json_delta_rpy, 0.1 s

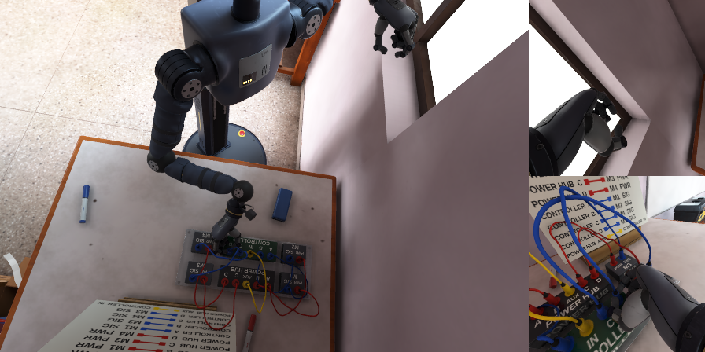R 500 -361 49, 69 -16 -71, -22 -98 0, 3, tips 20 35 106, 18 59 108, 7 46 63, -10 44 56, -22 42 50. L 386 213 537, 50 0 -87, -87 0 -50, 12, tips 17 -28 106, 17 -66 108, 6 -43 74, -10 -40 66, -21 -39 60. Base. Camera 552 -450 1044, -19 34 -92, 62 77 16

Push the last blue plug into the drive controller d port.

{"right": {"position": {"x": -0.2, "y": 0.0, "z": 1.0}, "thumb": {"thumb_x": 0.0, "thumb_y": -2.1, "thumb_z": 0.0}, "index": {"index_x": 0.0, "index_y": 1.9, "index_z": 0.0}}}
